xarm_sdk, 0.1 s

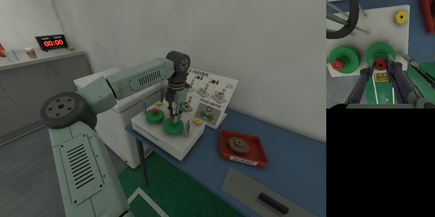R 670 -224 126, 0 0 -100, -89 -45 0, 29. Base. Camera 239 -27 515, 76 -25 -59, -31 -95 0
arm.set_servo_cartesian([670.3, -224.4, 126.2, -180.0, -0.1, -63.3])
arm.set_gripper_position(207)
base.move(0.0, 0.0, 0.0)

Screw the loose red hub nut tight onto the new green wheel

arm.set_servo_cartesian([669.7, -223.2, 122.2, -180.0, -0.1, -63.3])
arm.set_gripper_position(117)
base.move(-0.1, 0.0, 0.0)
